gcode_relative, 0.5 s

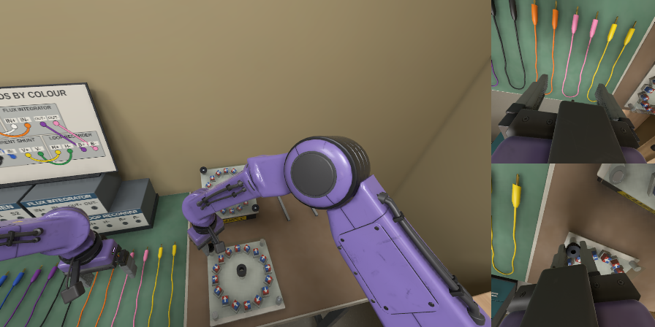R 472 30 56, 0 0 -100, 56 -83 0, 27. L 410 280 122, 0 0 -100, 0 -100 0, 94. Base. Camera 135 -18 653, 77 -16 -62, -20 -98 0

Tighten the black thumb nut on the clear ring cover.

T1 G91 G1 X-0.2 Y-0.5 Z-0.2 A0.1 B0.1 C59.3 S38.8
